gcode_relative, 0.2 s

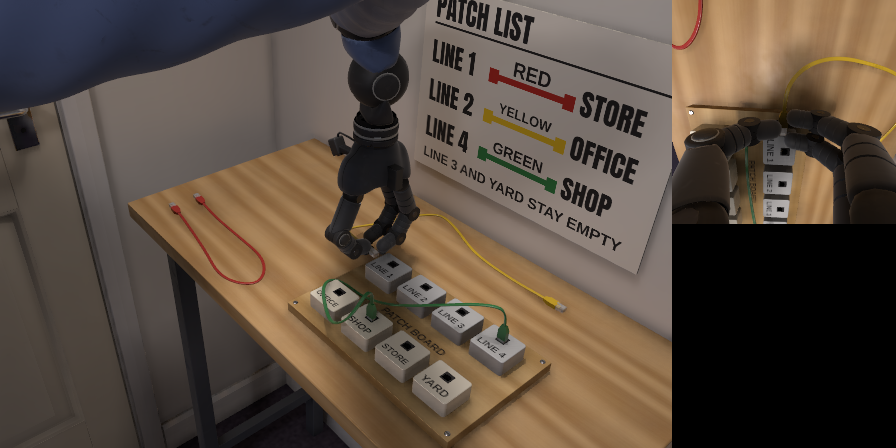R 573 -698 45, -1 0 -100, 77 -64 -1, 4, tips 0 -15 159, 15 12 160, -15 11 160. Base. Camera -202 -790 605, 82 15 -55, 19 -98 1

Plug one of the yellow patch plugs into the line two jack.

G91 G1 X-0.3 Y0.1 Z-1.7 A0.0 B0.0 C0.0 S0.0
M100 (index) 0.0 -0.8 -1.2
